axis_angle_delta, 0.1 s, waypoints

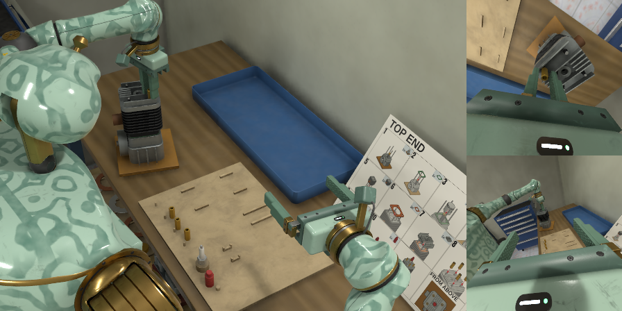R 423 -200 389, 24 97 -7, 97 -24 -9, 110. L 523 431 225, 0 0 -100, -8 100 1, 22. Base. Camera -153 -722 1109, 49 60 -64, 77 -64 -1

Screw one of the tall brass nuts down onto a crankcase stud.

right position: 0.0 0.0 0.1; rotation: 0.17 0.00 0.98 0.4
left position: -0.1 0.0 0.1; rotation: -0.01 -0.01 1.00 41.1
base: 0.0 0.0 0.0
